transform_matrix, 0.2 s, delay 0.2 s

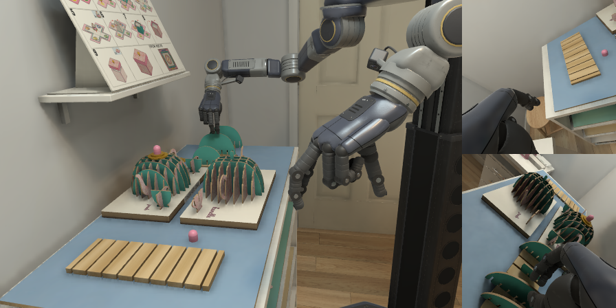R 424 -475 118, 0 0 -100, 40 91 0, 13, tips 15 33 124, 23 61 125, 6 61 125, -10 41 66, -22 39 60. L 434 359 223, 0 -1 -100, -99 17 0, 96, tips 15 12 123, 24 -105 125, 6 -106 126, -10 -40 66, -21 -39 60. Base. Camera 682 744 436, -23 -92 -32, -96 26 -6
right matrix: -0.914 0.405 -0.003 0.424 0.405 0.914 0.000 -0.475 0.002 -0.001 -1.000 0.118; gripper: 0.013; thumb: 0.015 0.033 0.124; index: 0.023 0.061 0.125; middle: 0.006 0.061 0.125; ring: -0.010 0.041 0.066; little: -0.022 0.039 0.060
left matrix: -0.171 -0.985 -0.001 0.434 -0.985 0.171 -0.006 0.359 0.006 0.000 -1.000 0.223; gripper: 0.096; thumb: 0.015 0.012 0.123; index: 0.024 -0.105 0.125; middle: 0.006 -0.106 0.126; ring: -0.010 -0.040 0.066; little: -0.021 -0.039 0.060
base: 0.000 0.000 0.000

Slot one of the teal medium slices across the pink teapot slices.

right matrix: -0.914 0.405 -0.004 0.424 0.405 0.914 -0.008 -0.475 0.000 -0.009 -1.000 0.097; index: 0.024 0.060 0.125; middle: 0.007 0.061 0.125; ring: -0.010 0.041 0.067
left matrix: -0.171 -0.985 -0.001 0.434 -0.985 0.171 -0.007 0.359 0.007 0.000 -1.000 0.223; thumb: 0.015 0.013 0.123; index: 0.024 -0.106 0.125; little: -0.020 -0.039 0.060
